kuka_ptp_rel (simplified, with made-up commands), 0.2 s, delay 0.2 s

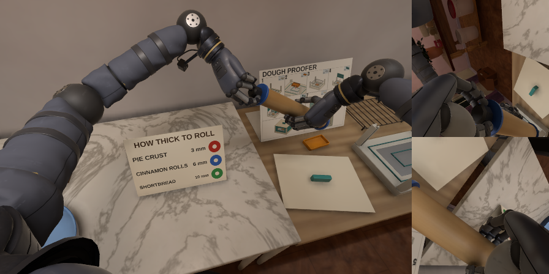R joints 76 33 -74 71 -76 72 7, 657 -97 229, 56 66 -49, -69 6 -72, 41, tips 15 18 124, 20 74 125, 4 74 125, -13 75 122, -27 73 109. L joints 72 32 -57 78 -61 82 36, 582 42 322, 42 -75 -51, 91 34 25, 25, tips 15 -28 124, 23 -66 125, 6 -69 125, -10 -43 56, -22 -42 51. Torso joints 813. Base. Camera 125 24 660, 61 20 -77, 31 -95 0

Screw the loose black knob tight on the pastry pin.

R: PTP_REL {A1 -0.01, A2 -0.02, A3 0.00, A4 -0.08, A5 0.02, A6 0.01, A7 -0.06}
R: GRIP(26.6)
L: PTP_REL {A1 3.60, A2 0.24, A3 -4.06, A4 6.66, A5 -11.40, A6 0.73, A7 -10.81}
L: GRIP(10.7)
L: SET_thumb({thumb_x 0.6, thumb_y -1.9, thumb_z -0.2})
L: SET_index({index_x 0.3, index_y 1.5, index_z 0.6})
L: SET_middle({middle_x 0.0, middle_y 2.5, middle_z 0.0})
L: SET_ring({ring_x 0.2, ring_y 0.3, ring_z 1.2})
L: SET_little({little_x 0.6, little_y 1.0, little_z 1.0})
